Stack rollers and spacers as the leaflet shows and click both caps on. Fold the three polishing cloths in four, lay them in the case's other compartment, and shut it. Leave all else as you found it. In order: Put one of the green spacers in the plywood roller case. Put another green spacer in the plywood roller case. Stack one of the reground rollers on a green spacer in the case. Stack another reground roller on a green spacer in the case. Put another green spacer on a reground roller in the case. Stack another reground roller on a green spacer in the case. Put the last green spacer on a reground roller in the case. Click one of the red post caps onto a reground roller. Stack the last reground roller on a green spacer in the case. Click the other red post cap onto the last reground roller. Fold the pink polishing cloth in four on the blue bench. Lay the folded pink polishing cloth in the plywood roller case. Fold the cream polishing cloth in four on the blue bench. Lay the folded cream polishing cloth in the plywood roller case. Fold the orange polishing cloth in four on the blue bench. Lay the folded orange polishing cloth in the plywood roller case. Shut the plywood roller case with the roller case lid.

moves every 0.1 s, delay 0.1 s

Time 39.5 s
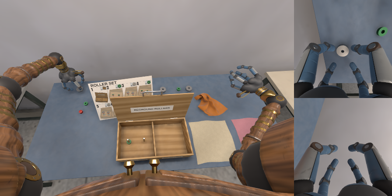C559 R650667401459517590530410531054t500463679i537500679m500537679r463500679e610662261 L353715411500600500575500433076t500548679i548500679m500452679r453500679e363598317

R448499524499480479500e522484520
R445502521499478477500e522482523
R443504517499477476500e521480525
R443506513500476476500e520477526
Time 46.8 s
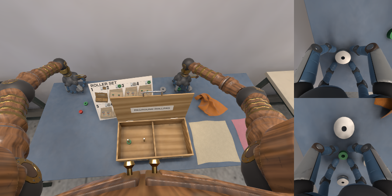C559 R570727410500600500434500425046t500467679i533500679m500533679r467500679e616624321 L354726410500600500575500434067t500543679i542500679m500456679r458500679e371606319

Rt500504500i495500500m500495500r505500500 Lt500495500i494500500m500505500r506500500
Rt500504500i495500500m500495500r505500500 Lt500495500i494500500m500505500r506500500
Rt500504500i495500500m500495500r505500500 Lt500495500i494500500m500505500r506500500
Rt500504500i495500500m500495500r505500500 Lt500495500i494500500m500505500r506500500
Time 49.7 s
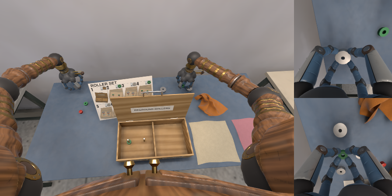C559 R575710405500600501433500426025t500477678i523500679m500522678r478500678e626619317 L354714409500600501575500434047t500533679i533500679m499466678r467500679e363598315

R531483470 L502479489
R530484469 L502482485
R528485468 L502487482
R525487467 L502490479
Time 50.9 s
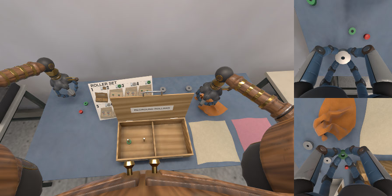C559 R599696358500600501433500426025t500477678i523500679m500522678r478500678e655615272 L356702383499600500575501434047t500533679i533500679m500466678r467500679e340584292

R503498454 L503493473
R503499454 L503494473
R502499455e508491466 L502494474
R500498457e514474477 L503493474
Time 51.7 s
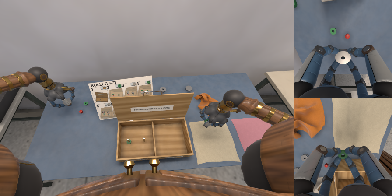C559 R596695322500600501433501426025t500477678i523500679m500522678r478500678e664600247 L358697361500600501575501434047t500533679i533500679m500466678r467500679e331576275

R472499481e497508510 L507495475
R466499486e493519515 L508495476
R461499490e490524523 L509495476
R457500494e487528530 L510496477
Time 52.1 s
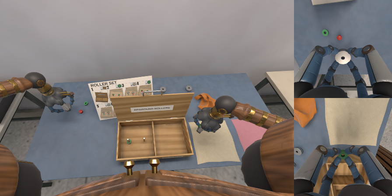C559 R582695315500600500433500426025t500477678i523500679m500522678r478500678e664601251 L361696351500600500575501434047t500533679i533500679m500466678r467500679e329573267

R455500495e484531534 L511496478e497500486
R455500495e481532535 L512497479
R456499494e477532534 L514497479
R456499494e474532533 L515497479
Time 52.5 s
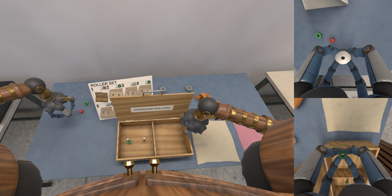C559 R562694313500600500433500426025t500477678i523500679m500522678r478500678e657614264 L366695341500600500575500434047t500533679i533500679m500466678r467500679e328572260

R456500494e470533533 L517497479
R455500494e467533532 L518498480
R456500494e464532530 L519498481
R456500493i482500490m500484492e462532527 L520498482
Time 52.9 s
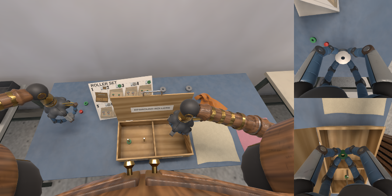C559 R542695311500600500433500426025t500477678i523500679m500522678r478500678e644629279 L373694333500600500575501434047t500533679i533500679m500466678r467500679e327572255

R456500492e459531524 L520498481i480502491r520501491
R457500491e457529521 L520498480
R457501490e456528518 L520498481
R457501489e454527515 L521498482
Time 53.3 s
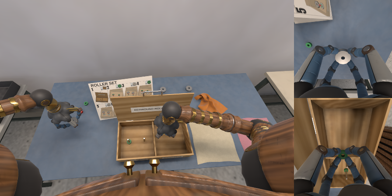C559 R523695308500600500433500426025t500477678i522500679m500522678r477500678e626642290 L382694324500600500575500434047t500533679i533500679m500467678r467501679e327573252

R457501489e453525511 L521498481
R458501488 L520499481
R464501489e462510518 L517499484
R471501491e473496529 L514498487
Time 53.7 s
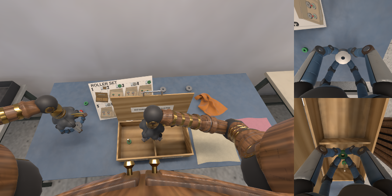C559 R503695303500600499433500426025t500477678i522500679m500522678r477500678e605654296 L390694317500600500575500434047t500534679i533500679m500467678r467501679e327575250

R479500494501499501500e481490531 L511498490
R485500496e487490525 L508498493
R493499497e494494514 L505498496
R499499498e499497504 L503498498
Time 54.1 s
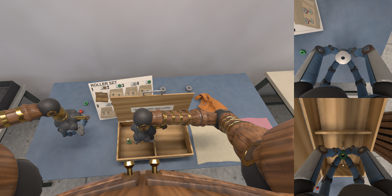C559 R494695301500600500434500425025t500477678i522500679m500522678r477500678e595651307 L394694313500600500575500434047t500533679i533500679m500467678r467501679e327576249

Re501499500
hold
hold
hold
hold
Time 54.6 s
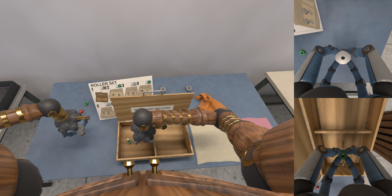C559 R494696301500600500434500425025t500477678i522500679m500522678r477500678e595651309 L394694313500600500575500434047t500533679i533500679m500467678r467501679e327577249

L501499499
R502500500 L501499500
hold
hold
hold
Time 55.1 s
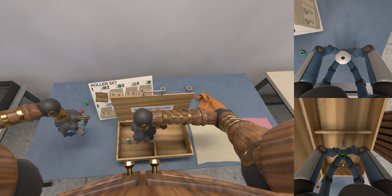C559 R494696301500600500434500425025t500477678i522500679m500522678r477500678e595650309 L394695313500600500575500434047t500533679i533500679m500467678r467501679e327577249

R501502499e500497505
R502506499e502492510
R503510499e504487515
R503512499e504484518
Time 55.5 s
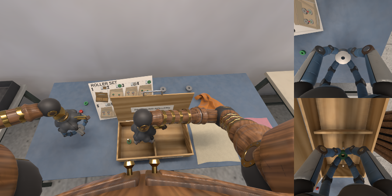C559 R495698301500600500434500425025t500477678i522500679m500522678r477500678e596649311 L394694313500600500575500434047t500533679i533500679m500467678r467501679e327577249

R502513499499500500500e502484518
R501513499e501490510
R501511499e502497502
R502507499
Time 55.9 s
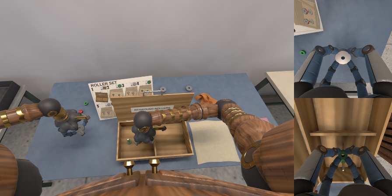C559 R495704301500600500434500425025t500477678i522500679m500522678r477500678e597643317 L394695313500600500575500434047t500533679i533500679m500467678r467501679e327577249

R502503500
hold
Lt500487494i481503492r520501492
L501499499
hold
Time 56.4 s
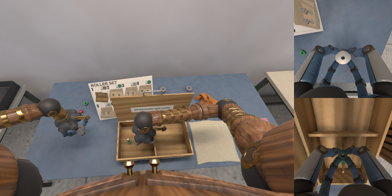C559 R495705301500600499434500425025t500477678i522500679m500522678r477500678e598643317 L394695313500600500575500434047t500533679i533500679m500467678r467501679e327577249

R501501499
R501502499
R501503499
R501503499
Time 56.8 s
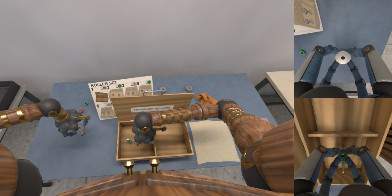C559 R495706301500600500434500425025t500477678i522500679m500522678r477500678e598643317 L394695313500600500575500434047t500534679i533500679m500467678r467501680e327577249

R501503498
R501503498m501484492r517502492
R501502499
R501502499
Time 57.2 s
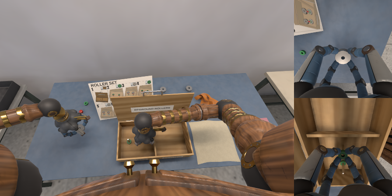C559 R495707301500600500434500425025t500477678i522500679m500522678r477500678e598643317 L394695313500600500575500434047t500534679i533500679m500467678r467501680e327577249

R501503499
R501503499
R501503499 Li481502492r520502491
R501503500
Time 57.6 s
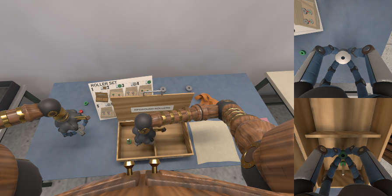C559 R495709301500600499434500425026t500477678i522500679m500522678r477500679e598643316 L394695313500600500575500434047t500534679i533500679m500467678r467501680e327577249

R501502500501500500500
R501502499
R501503499
R501504499
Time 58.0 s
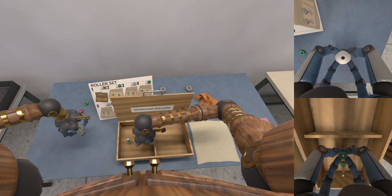C559 R495710301500600500434500425026t500477678i522500679m500523679r478500679e598643316 L394695313500600500575500434047t500534679i533500679m500467678r467501680e327577249

R501503499
R501502499
R501503499r517500490
R501503499
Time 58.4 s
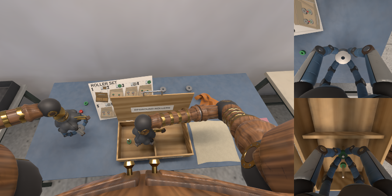C559 R495712301500600500434500425026t500477678i522500679m500523679r478500679e598643316 L394695313500600500575500434047t500534679i533500679m500467678r467501680e327577249

R501502499
R501502500
R501503500
R501503499
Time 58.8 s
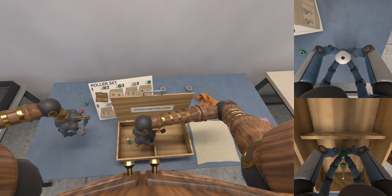C559 R495713301500600500434500425025t500477678i523500679m500522678r478500678e598644316 L394695313500600500575500434047t500534679i533500679m500467678r467501680e327577249

R501503499
R501503499
hold
hold
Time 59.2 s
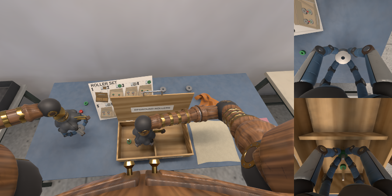C559 R495714301500600500434500425025t500477678i523500679m500522678r478500678e598644316 L394695313500600500575500434047t500534679i533500679m500467678r467501680e327577249

hold
Rt500505498i490500495m500492496r509500496
Rt500501500i499500500m500499500r501500500
Rt500499500i501500500m500501500r499500500
Rt500499500i501500500m500502500r499500500
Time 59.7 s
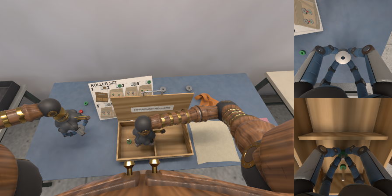C559 R495715301500600500434500425028t500476679i524500679m500523679r476500679e598644316 L394695313500600500575500434047t500534679i533500679m500467678r467501680e327577249

Rt500498499i502500499m500502499r498500499
Rt500497499i502500499m500502499r498500499
Ri503500499r497500499
Rt500499500i503500500m500503500
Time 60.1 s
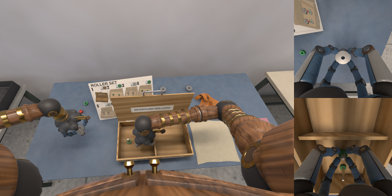C559 R495715301500600500434500425032t500473678i526500678m500526678r474500678e598644316 L394695313500600500575500434047t500534679i533500679m500467678r467501680e327577249

Rt500499501r498500501
Rm500502501
Rt500499501r499500501
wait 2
R501493500 L503498499t500486494m500516493
R501486500 L506498498
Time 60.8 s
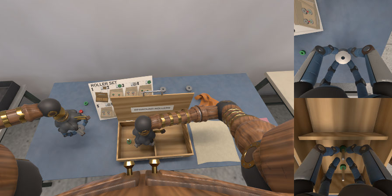C559 R495715301500600500434500425037t500472679i528500678m500529679r472500679e598644316 L394695313500600500575500434047t500534679i533500679m500467678r467501680e327577249

R502478499 L508498497
R503472499 L510498497
R507469501 L513498496
R514470503t500497500i503500501m500503500r497500500e509487509 L515498496
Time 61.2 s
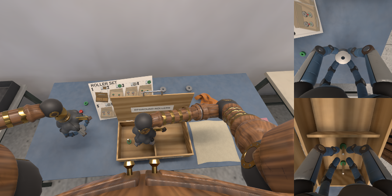C559 R495705301500600500434500425037t500472679i528500678m500529679r472500679e598642317 L397695312500600500575500434047t500534679i533500679m500467678r467501680e327578250

R525478505t500492500i509500501m500508500r491500500e522481507 L515498496
R535487507t500487500i514500500m500513500r486500500 L516498496
R541494509t500484500i517500500m500517500r483500500 L516498495
R544497510 L516498495
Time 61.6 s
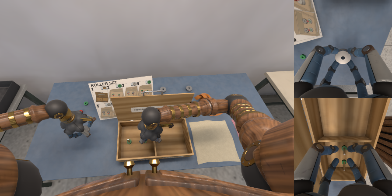C559 R505696303500600501434500425051t500464679i535500679m500535679r465500679e608635319 L403695311500600500575500434047t500534679i533500679m500467678r467501680e328581253

R545498510 L515498496
R545499509 L515498496500501500500e502511505
R545499508 L515499496e503512506
R546498507 L515499495e503509509
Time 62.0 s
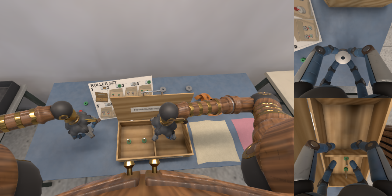C559 R524695308500600501434500425075t500453679i548500679m500548679r452500679e628622313 L409694309500600500575500434047t500534679i533500679m500467678r467501680e329585256

R546499506 L515498495
R546499505e538469470 L516498496
R546499505e535468468 L516498497
R546500505e532466467 L515498497
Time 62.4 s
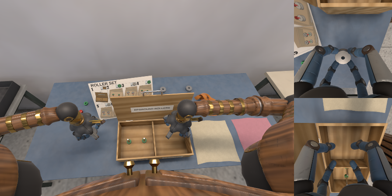C559 R544694311500600500434500425076t500453679i548500679m500548679r452500679e647608300 L416694308500600500575500433047t500534679i533500679m500467678r467501680e330589260

R546500504e529466466 L515499496
R546500504 L515499496
R546500503 L514498497
R545499503 L514498497
